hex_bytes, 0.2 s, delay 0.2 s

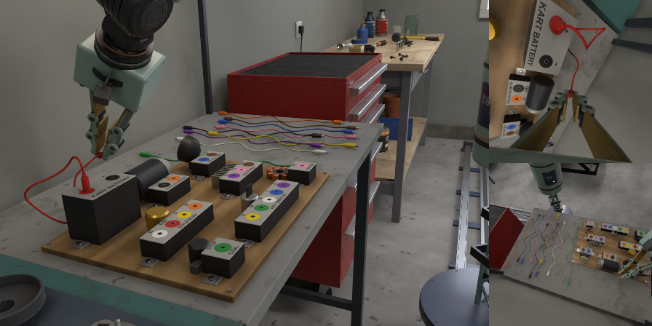R -289 263 853, -39 80 47, -86 -49 12, 11. Base. Camera 397, -2 34 94, 100 5 0

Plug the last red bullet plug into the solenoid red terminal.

85079C6DD7F5883A55FFF800800800
